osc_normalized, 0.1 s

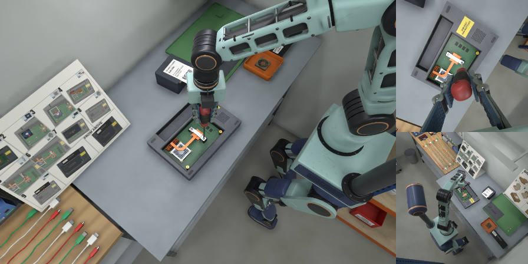R 404 244 191, -1 0 -100, -73 -68 1, 31. Base. Camera 177 574 884, 27 -36 -89, -79 -61 0

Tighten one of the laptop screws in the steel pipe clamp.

[-0.001, -0.002, 0.000, 0.001, 0.001, 0.345, 1.00, 0.000, 0.000, 0.000]
